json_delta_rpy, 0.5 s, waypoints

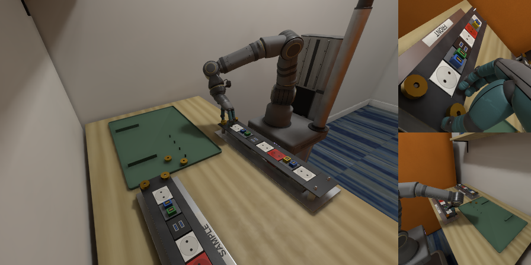R 434 34 68, 0 4 -100, 11 99 4, 44, tips 13 10 104, 18 66 105, 3 67 106. Base. Camera 854 552 453, -40 -73 -55, -86 50 -3

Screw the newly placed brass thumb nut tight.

{"arm": {"position": {"x": 2.0, "y": 28.1, "z": 0.4}, "rotation": {"roll": 0.3, "pitch": 0.0, "yaw": -0.1}, "grip": 0.49, "thumb": {"thumb_x": -0.1, "thumb_y": 3.3, "thumb_z": 0.0}, "index": {"index_x": 0.0, "index_y": -0.1, "index_z": 0.0}, "middle": {"middle_x": 0.0, "middle_y": 0.1, "middle_z": 0.0}}, "base": {"forward": -0.1, "left": 0.0, "turn_left": 0.0}}
